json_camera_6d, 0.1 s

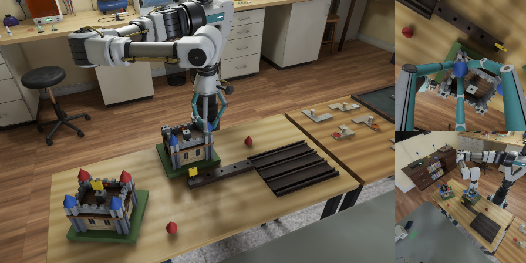R 36 -14 932, 4 79 62, -94 24 -26, 27, tips 0 -20 199, 18 10 199, -17 10 199. Base. Camera 720, -4 -79 -61
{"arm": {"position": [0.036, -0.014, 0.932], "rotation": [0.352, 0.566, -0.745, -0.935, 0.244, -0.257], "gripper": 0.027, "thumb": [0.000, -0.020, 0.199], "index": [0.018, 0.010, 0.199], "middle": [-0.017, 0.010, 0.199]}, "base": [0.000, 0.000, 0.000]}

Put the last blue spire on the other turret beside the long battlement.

{"arm": {"position": [0.035, -0.009, 0.934], "rotation": [0.358, 0.569, -0.740, -0.933, 0.249, -0.260], "gripper": 0.012, "thumb": [0.000, -0.010, 0.196], "index": [0.005, 0.003, 0.194], "middle": [-0.005, 0.003, 0.194]}, "base": [0.000, 0.000, 0.000]}
